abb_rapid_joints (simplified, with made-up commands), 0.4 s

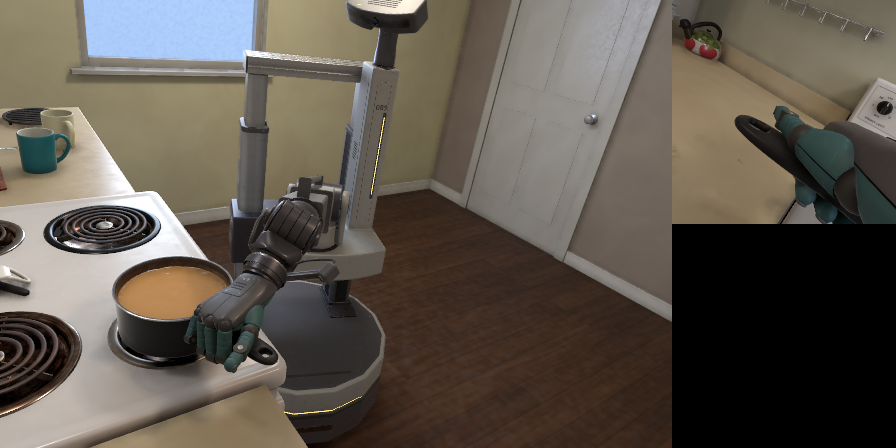R joints 17 110 246 -23 -55 42, 859 -299 34, 41 -11 -90, 56 -75 35, 0, tips 64 98 77, 21 33 69, 5 30 66, -11 30 66, -28 41 72. Torso joints 259. Camera 1354 -336 510, -86 27 -43, 23 96 13
MoveAbsJ [17.2,109.7,246.5,-23.3,-54.8,42.3], v10, fine, tool0;
g_MoveTo 0.0;
Set_thumb [63.7,97.5,77.3];
Set_index [21.2,33.0,69.0];
Set_middle [4.8,30.2,66.0];
Set_ring [-11.0,30.5,66.2];
Set_little [-27.6,41.5,72.3];
Set_torso [259.1];

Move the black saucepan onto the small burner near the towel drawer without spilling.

MoveAbsJ [17.6,109.2,241.7,-22.1,-53.0,43.6], v50, fine, tool0;
Set_thumb [64.5,95.5,79.8];
Set_index [21.7,49.4,91.1];
Set_middle [4.8,46.7,93.5];
Set_ring [-11.6,47.1,90.6];
Set_little [-29.0,51.0,85.0];
